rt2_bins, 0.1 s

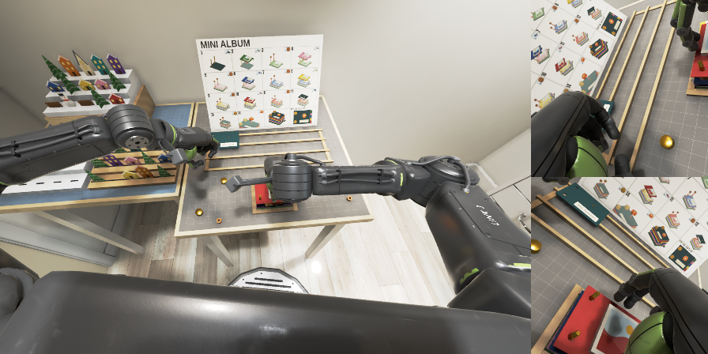R 377 12 71, 2 0 -100, 98 18 2, 67, tips 15 6 125, 24 88 125, 6 88 125, -10 40 66, -22 39 60. L 426 209 98, 0 0 -100, -83 56 0, 9, tips 17 -30 106, 18 -64 108, 6 -43 74, -10 -40 66, -22 -39 59. Base. Head 5 57. Camera 92 8 546, 55 5 -84, 9 -100 0

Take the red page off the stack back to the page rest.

0 128 127 124 128 128 128 75 128 128 128 128 128 128 128 128 128 128 128 128 128 128 128 128 128 128 128 128 128 231 128 128 128 128 128 128 128 128 128 128 128 128 128 128 128 128 128 128 128 128
